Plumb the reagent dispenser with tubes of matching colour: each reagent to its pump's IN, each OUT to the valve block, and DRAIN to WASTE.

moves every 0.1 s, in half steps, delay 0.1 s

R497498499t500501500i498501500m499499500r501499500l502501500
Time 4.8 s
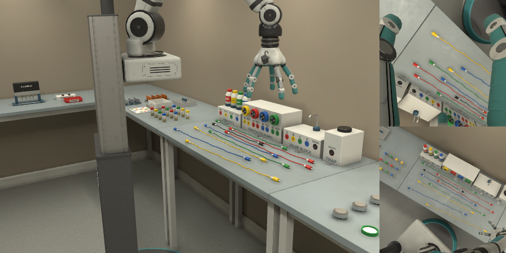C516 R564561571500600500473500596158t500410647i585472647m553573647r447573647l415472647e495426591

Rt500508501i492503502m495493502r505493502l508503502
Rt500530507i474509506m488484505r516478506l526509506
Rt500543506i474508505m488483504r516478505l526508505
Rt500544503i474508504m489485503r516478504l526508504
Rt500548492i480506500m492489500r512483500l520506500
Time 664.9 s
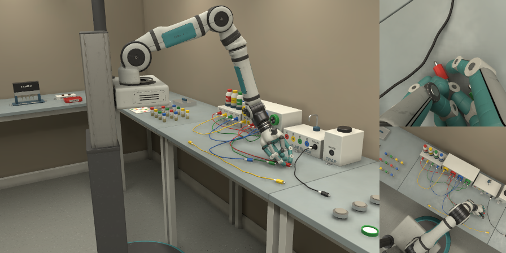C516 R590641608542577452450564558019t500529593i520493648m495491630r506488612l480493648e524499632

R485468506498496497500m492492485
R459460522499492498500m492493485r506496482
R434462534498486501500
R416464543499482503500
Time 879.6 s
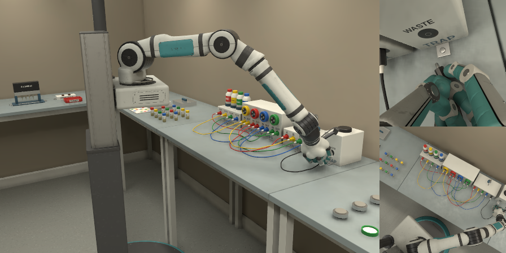C516 R624639602542576549449565443016t500529592i514497649m498494633r507488613l487497649e527521593

R497500502499510498500
R495502503500516500500
R495502503500520500500
R495502503500520500500
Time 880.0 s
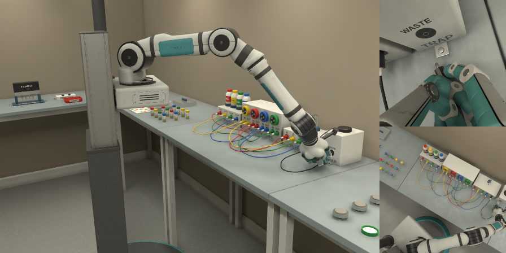C516 R624640603547576545445565447017t500529593i514497649m498493633r507488613l487497649e527518595

R494504501500518500500
R496504500500512500500
R497504499500508500500
R497502499
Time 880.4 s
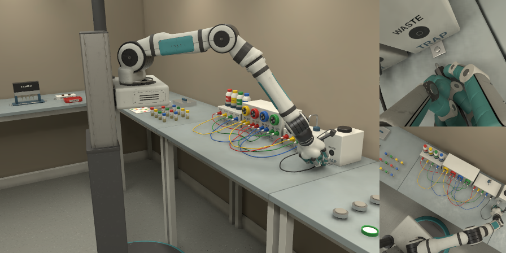C516 R623641603551576539439565454016t500529592i514497649m498493633r507488613l487497649e527516596

hold
R498498501
hold
Ri499500500l497499500
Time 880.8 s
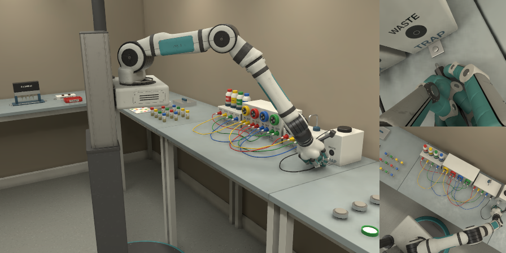C516 R623642603552576539439565455016t500529592i514497649m498494633r507488613l487497649e527516596

Ri499500500
Rt500499506i499500500l497499500
Rt500499506l498499500
Rt500499507i500500499l500500501
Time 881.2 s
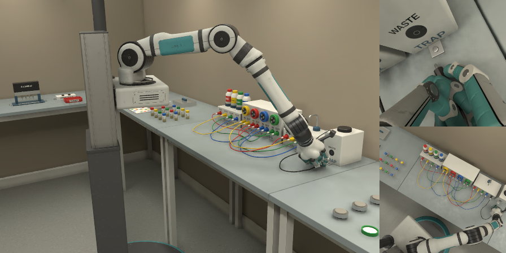C516 R623642603552576539439565454017t500529594i514497649m498493633r507488613l484496648e527516596

Rl501500500
Ri503499500l500500499
Rt500498504i502499500l499499499
Rr503497494l499499499
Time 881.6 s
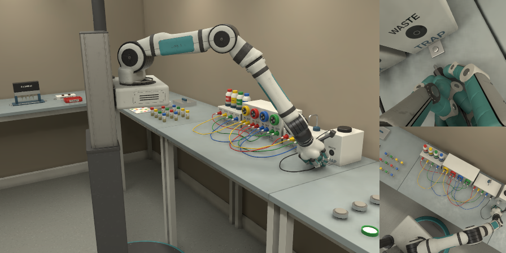C516 R623642603552576539439565454017t500530594i514496648m498494633r507489613l485496648e527516596

Ri502499500
Ri503498500l499499499
hold
Rt500498506
